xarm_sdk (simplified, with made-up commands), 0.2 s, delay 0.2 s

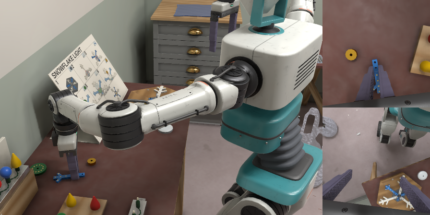R 317 -196 1072, 0 0 -100, 0 100 0, 128. L 419 487 815, 0 0 -100, -76 65 0, 12. Base. Camera -301 938 1529, 55 -67 -51, -77 -63 0
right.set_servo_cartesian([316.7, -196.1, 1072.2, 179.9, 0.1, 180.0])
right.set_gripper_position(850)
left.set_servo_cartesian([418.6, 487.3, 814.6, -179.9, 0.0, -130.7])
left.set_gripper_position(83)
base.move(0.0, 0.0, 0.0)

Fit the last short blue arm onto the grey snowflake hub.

left.set_servo_cartesian([417.7, 484.4, 834.7, -179.9, 0.0, -131.2])
left.set_gripper_position(0)
